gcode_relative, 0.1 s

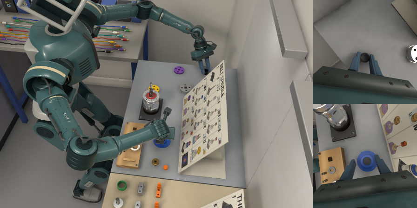R 456 -178 51, -1 50 -86, 100 1 0, 56. L 639 288 20, 32 -38 -87, -77 -64 0, 26. Base. Camera 517 -911 1103, -8 65 -76, 99 13 1

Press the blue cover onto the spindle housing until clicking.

T2 G91 G1 X0.0 Y0.0 Z0.0 A0.0 B0.0 C0.0 S15.3
